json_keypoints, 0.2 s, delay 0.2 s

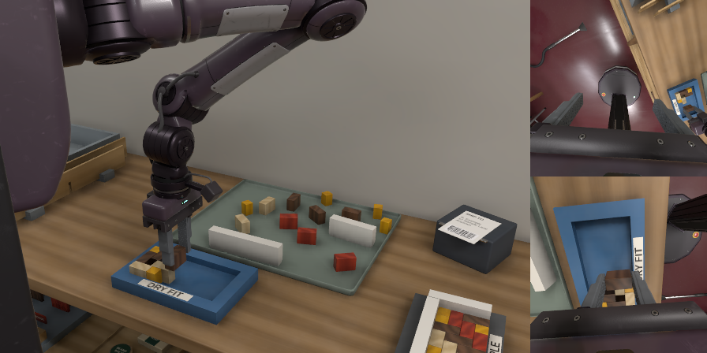R 192 -338 944, 0 0 -100, -52 86 0, 39. L 373 42 1257, 0 0 -100, 0 -100 0, 110. Base. Camera -606 -36 1470, 78 -48 -41, -52 -86 1
{"right": {"points": [192.2, -338.1, 1063.5, 207.8, -363.4, 943.5, 177.0, -312.6, 943.5]}, "left": {"points": [373.4, 41.5, 1376.8, 373.1, -23.1, 1256.6, 373.0, 106.9, 1257.0]}, "base": [0.0, 0.0, 0.000]}

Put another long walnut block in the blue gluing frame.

{"right": {"points": [189.0, -334.9, 1062.0, 203.4, -357.9, 941.9, 175.0, -311.2, 942.0]}, "left": {"points": [373.3, 41.5, 1376.7, 373.2, -23.3, 1256.6, 373.1, 106.7, 1256.8]}}
